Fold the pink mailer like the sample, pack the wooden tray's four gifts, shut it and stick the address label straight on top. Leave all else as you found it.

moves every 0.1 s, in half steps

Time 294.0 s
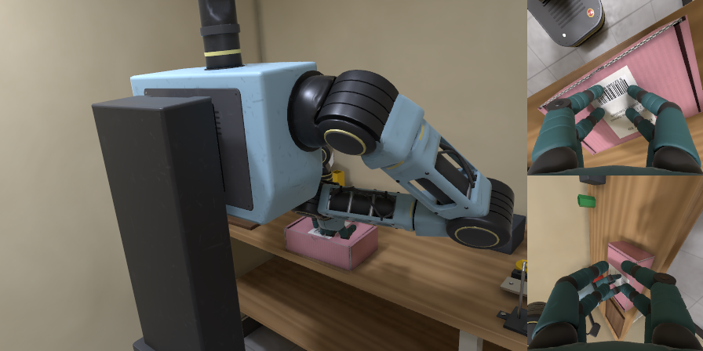C518 R539608486544557569469582452016t518484631i519516631m481516631r481485631e578574406 L530631526501600501473499596031t519523631i519477631m481477632r481523631e458549537

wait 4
Lt500499500
R500500502 Lm500500499
hold
Lm500501500
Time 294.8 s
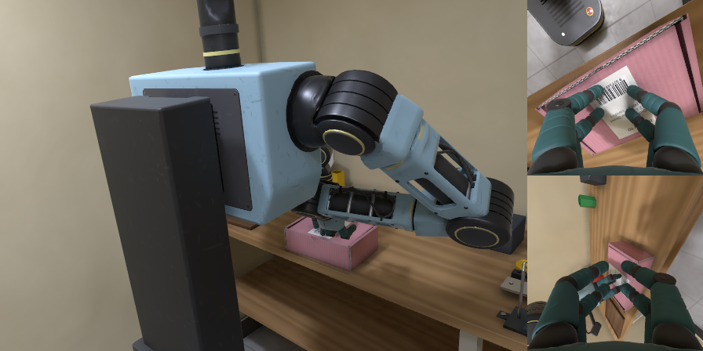C518 R539608486545557569470582452016t518484631i519516631m481516631r481485631e578574406 L530631527501600502473499596030t519523631i519477631m481477631r481523631e459550537

R500500502 Lt499500500
hold
Lr500501501
hold
L498506498i500501500
L503486496e506488503
L505462497
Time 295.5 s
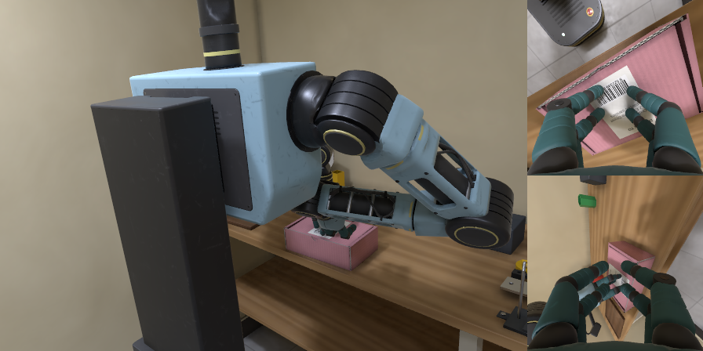C518 R539608486545557569470582452016t518484631i519516631m481516631r481485631e578574406 L530630526501600502473499596029t518523631i519477631m481477631r481523631e459549537

L490438503t501500500
L464426511
L424436526
L394450540i500499500
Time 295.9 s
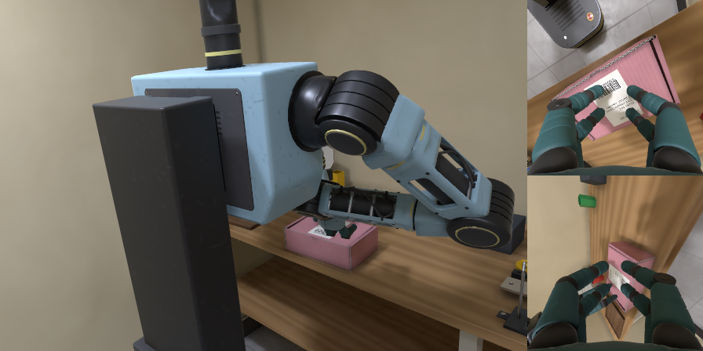C518 R539608486545557569470582452016t518484631i519516631m481516631r481485631e578574406 L524620529501600502473499596029t519523631i519477631m481477631r481524632e453544541

L374460548
L370464551
L368464551e368462494
L368464549
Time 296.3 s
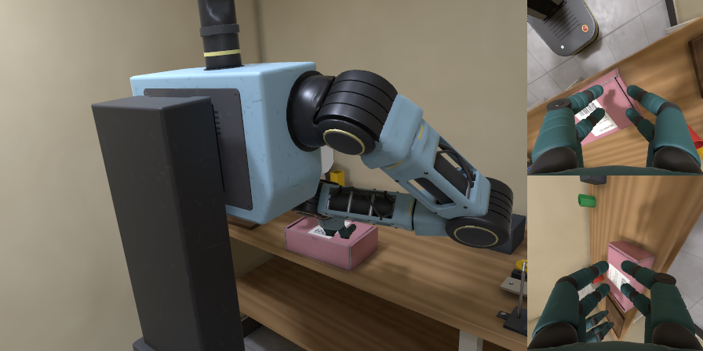C518 R539608486545557569470582452016t518484631i519516631m481516631r481485631e578574406 L503614538502600501473499596030t519523631i519477631m481477631r481524632e431539542

L383468543
L405474533
L441484520
hold
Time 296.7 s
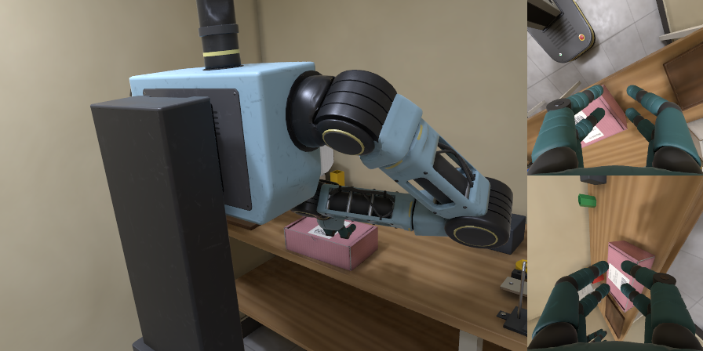C518 R538608486545557569470582452016t518484631i519516631m481516631r481485631e578574406 L488610543502600501473499596030t519523631i519477631m481477631r481524632e414534538

hold
hold
hold
L498498498
hold
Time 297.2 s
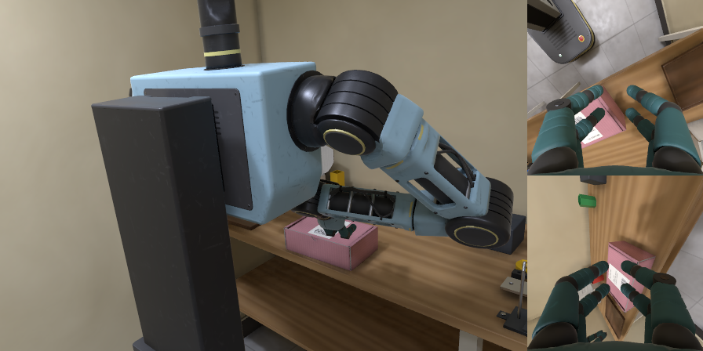C518 R539608486545557569470582452016t518484631i519516631m481516631r481485631e578574406 L488610543501600501473499596030t519523631i519477631m481477631r481524632e414534538

hold
hold
hold
hold
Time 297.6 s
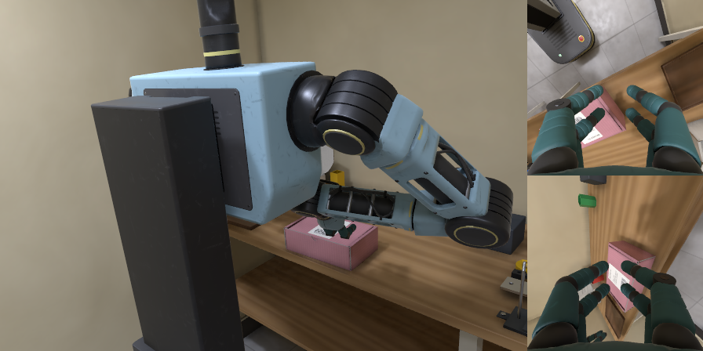C518 R539608486545557569470582452016t518484631i519516631m481516631r481485631e578574406 L488610544501600501473499596030t519523631i519477631m481477631r481524632e413534538

hold
hold
hold
hold
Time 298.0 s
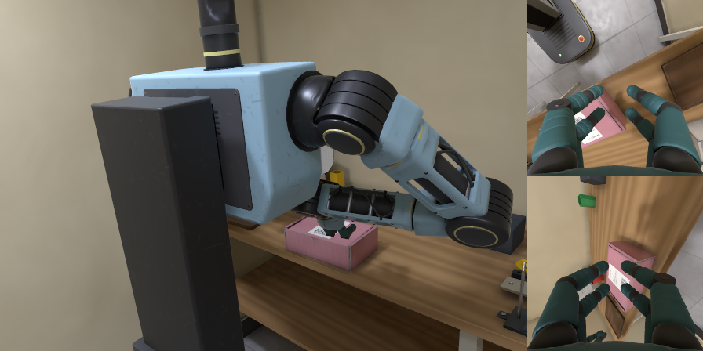C518 R539608486545557569470582452016t518484631i519516631m481516631r481485631e578574406 L488610544501600501473499596030t519523631i519477631m481477631r481524632e413534538

done
